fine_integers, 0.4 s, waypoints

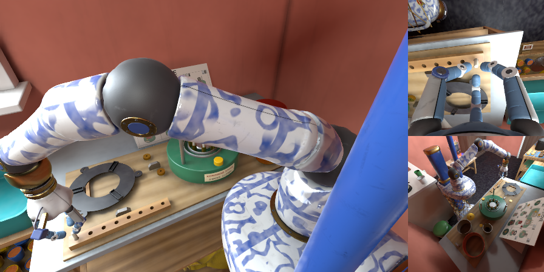R 341 514 859, 0 0 -100, 61 79 0, 20, tips 0 -18 146, 16 9 146, -16 9 146. Base. Camera -107 336 1366, 73 -36 -58, -46 -89 -3
34076,51377,85910,-10095,-29738,-4,2014,0,-1799,14620,1576,909,14644,-1554,914,14643,0,0,0

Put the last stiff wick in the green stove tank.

34098,51342,85018,-10094,-29741,-2,1971,0,-1704,14620,1543,846,14646,-1457,870,14641,1,11,0
